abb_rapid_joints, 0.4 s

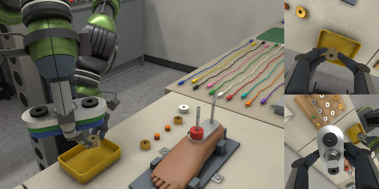R joints 10 9 103 -13 -77 -160, 557 -328 248, -4 2 -100, -86 51 5, 30, tips 0 -24 145, 12 23 145, -12 23 146. L joints -48 16 63 24 -47 141, 412 -191 66, -1 3 -100, 24 -97 -3, 23, tips 0 21 145, 12 -19 146, -12 -18 146. Torso joints 843. Base. Camera 865 -500 464, -60 65 -47, 75 66 -4
T_ROB_R: MoveAbsJ [9.9,9.3,103.1,-13.1,-77.1,-160.2], vmax, fine, tool0;
T_ROB_R: g_MoveTo 29.9;
T_ROB_R: Set_thumb [0.0,-23.9,144.6];
T_ROB_R: Set_index [11.5,23.1,145.5];
T_ROB_R: Set_middle [-11.5,23.0,145.8];
T_ROB_L: MoveAbsJ [-48.0,16.3,62.7,23.6,-46.8,140.6], vmax, fine, tool0;
T_ROB_L: g_MoveTo 22.5;
T_ROB_L: Set_thumb [0.0,21.0,144.8];
T_ROB_L: Set_index [11.5,-18.8,146.2];
T_ROB_L: Set_middle [-11.5,-18.5,145.7];
Set_torso [843.1];
Set_base [0.0,0.0,0.0];

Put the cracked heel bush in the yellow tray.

T_ROB_R: MoveAbsJ [9.9,9.3,103.1,-13.1,-77.3,-160.2], vmax, fine, tool0;
T_ROB_R: g_MoveTo 14.9;
T_ROB_R: Set_thumb [0.0,-1.4,136.3];
T_ROB_R: Set_index [11.5,2.6,137.8];
T_ROB_R: Set_middle [-11.5,2.6,138.9];
T_ROB_L: MoveAbsJ [-48.7,19.7,52.4,26.1,-40.2,137.4], vmax, fine, tool0;
T_ROB_L: g_MoveTo 7.2;
T_ROB_L: Set_thumb [0.0,14.1,142.7];
T_ROB_L: Set_index [11.5,-11.1,143.5];
T_ROB_L: Set_middle [-11.5,-13.6,143.9];
Set_base [0.0,-0.1,0.0];
